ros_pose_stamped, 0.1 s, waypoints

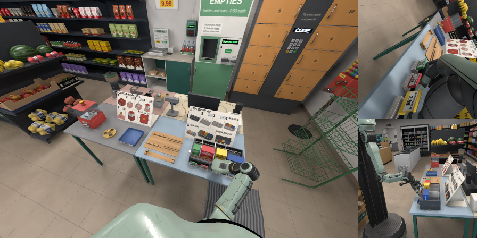R 514 192 75, 33 22 -92, -54 84 1, 30, tips 19 22 149, 19 88 150, 8 54 76, -13 52 68. Base. Head 51 43. Camera 83 64 895, 46 57 -68, 78 -63 0
pose: {position: {x: 0.5145, y: 0.1916, z: 0.0748}, orientation: {x: -0.277, y: 0.939, z: 0.062, w: 0.192}}
gripper: {position: 0.0303}
thumb: {thumb_x: 0.0193, thumb_y: 0.0217, thumb_z: 0.1486}
index: {index_x: 0.0193, index_y: 0.0878, index_z: 0.1496}
middle: {middle_x: 0.0084, middle_y: 0.0545, middle_z: 0.0760}
ring: {ring_x: -0.0134, ring_y: 0.0516, ring_z: 0.0676}
base: {forward: 0.0000, left: 0.0000, turn_left: 0.000}
head: {pan: 0.894, tilt: 0.752}

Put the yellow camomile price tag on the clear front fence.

pose: {position: {x: 0.5240, y: 0.1863, z: 0.0691}, orientation: {x: -0.277, y: 0.940, z: 0.057, w: 0.192}}
gripper: {position: 0.0142}
thumb: {thumb_x: 0.0195, thumb_y: 0.0323, thumb_z: 0.1467}
index: {index_x: 0.0205, index_y: 0.0778, index_z: 0.1480}
ring: {ring_x: -0.0133, ring_y: 0.0512, ring_z: 0.0678}
base: {forward: -0.0004, left: 0.0000, turn_left: 0.000}
head: {pan: 0.879, tilt: 0.752}
